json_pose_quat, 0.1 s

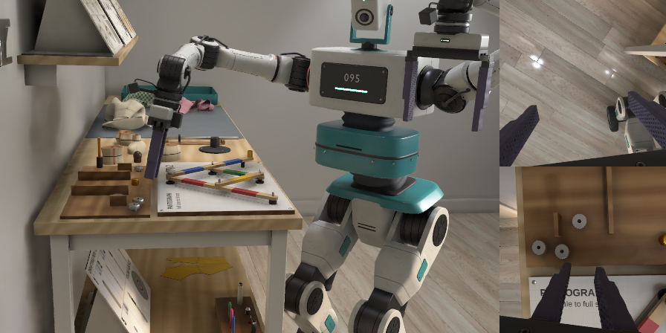R 621 -263 76, 23 -5 -97, -77 -62 -15, 34. L 426 370 273, 0 0 -100, 0 -100 0, 128. Base. Camera 1542 821 452, -74 -62 -24, -65 76 3
{"right": {"position": [0.621, -0.263, 0.076], "rotation": [0.029, -0.892, 0.437, -0.112], "gripper": 0.034}, "left": {"position": [0.426, 0.370, 0.273], "rotation": [0.000, -1.000, -0.001, 0.000], "gripper": 0.128}, "base": [0.000, 0.000, 0.000]}

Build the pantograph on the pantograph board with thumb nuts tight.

{"right": {"position": [0.650, -0.247, 0.073], "rotation": [0.016, -0.943, 0.298, -0.148]}}
